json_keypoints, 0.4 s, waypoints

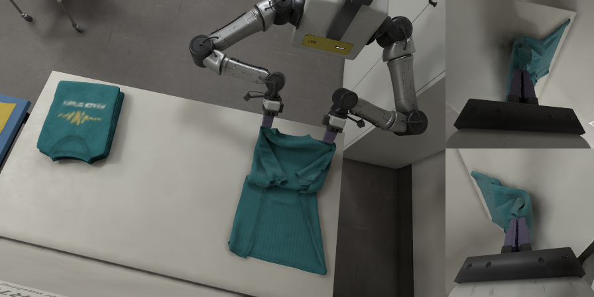R 501 -177 100, 74 6 -67, -66 -12 -74, 2. L 504 80 97, 74 -1 -67, 67 -8 74, 2. Base. Camera 1020 -272 1138, -33 -5 -94, -24 97 3
{"right": {"points": [411.7, -184.6, 179.9, 508.0, -176.0, 108.0, 493.5, -178.7, 91.7]}, "left": {"points": [414.7, 82.1, 177.8, 511.0, 79.5, 105.4, 496.2, 81.3, 89.0]}, "base": [0.0, 0.0, 0.000]}

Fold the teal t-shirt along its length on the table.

{"right": {"points": [429.6, -183.3, 179.5, 525.3, -174.7, 107.0, 512.0, -177.2, 92.0]}, "left": {"points": [432.9, 82.3, 177.5, 528.5, 79.9, 104.4, 515.1, 81.5, 89.6]}, "base": [-17.6, -0.9, 0.000]}
